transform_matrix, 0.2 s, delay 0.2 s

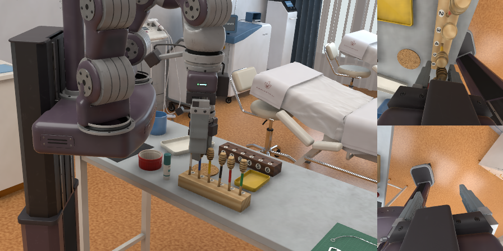R 269 -394 438, 0 0 -100, 0 -100 0, 94. L 293 179 133, -1 0 -100, -59 -81 1, 44. Base. Camera 257 -1122 740, -1 93 -36, 100 3 5
right matrix: 1.000 0.000 -0.002 0.269 0.000 -1.000 0.002 -0.394 -0.002 -0.002 -1.000 0.438; gripper: 0.094
left matrix: 0.808 -0.589 -0.008 0.293 -0.589 -0.808 -0.001 0.179 -0.005 0.006 -1.000 0.133; gripper: 0.044
base: 0.000 0.000 0.000

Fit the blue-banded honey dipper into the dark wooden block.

right matrix: 1.000 0.000 -0.001 0.269 0.000 -1.000 0.001 -0.394 -0.001 -0.001 -1.000 0.439
left matrix: 0.808 -0.589 -0.008 0.294 -0.589 -0.808 -0.001 0.179 -0.006 0.006 -1.000 0.134; gripper: 0.000
